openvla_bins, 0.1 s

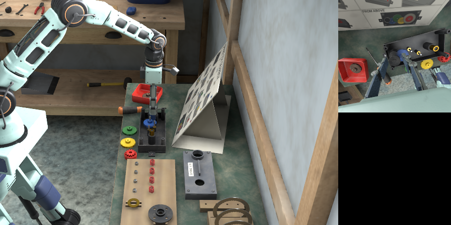R -63 -27 1763, -4 84 55, 2 55 -84, 49. Base. Camera 1051, 3 -83 -56

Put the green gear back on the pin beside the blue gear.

127 122 123 128 129 128 91 128 128 128
